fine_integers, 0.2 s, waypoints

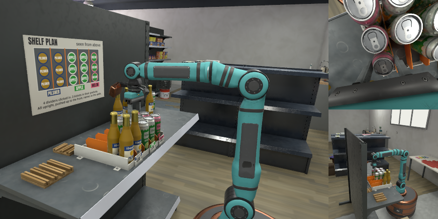R 628 45 129, 0 0 -100, 12 99 0, 59. Base. Camera 98 1011 460, 34 -90 -26, -93 -36 4
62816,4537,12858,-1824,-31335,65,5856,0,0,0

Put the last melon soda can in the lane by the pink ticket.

62854,4492,13751,-1820,-31320,59,6049,2,94,0
